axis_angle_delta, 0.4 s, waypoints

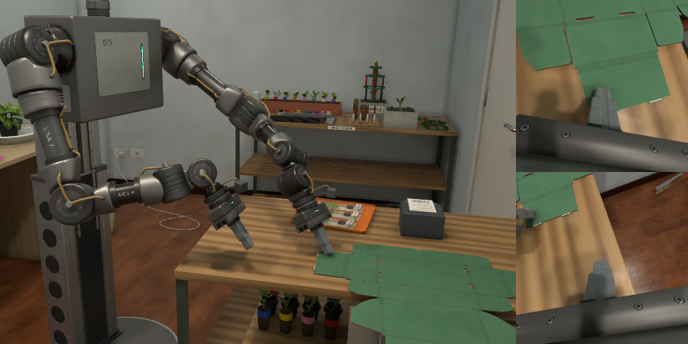R 580 -97 835, 58 8 -81, 14 -99 1, 0. L 730 83 779, 56 -12 -82, -21 -98 0, 0. Base. Camera 1110 -1116 1350, -43 86 -28, 89 45 2

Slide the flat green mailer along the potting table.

right position: 0.1 0.1 0.0; rotation: 0.40 -0.85 0.34 0.1; gripper: 0.0
left position: -0.8 -0.2 -0.6; rotation: 0.03 0.96 -0.28 0.8; gripper: 0.0
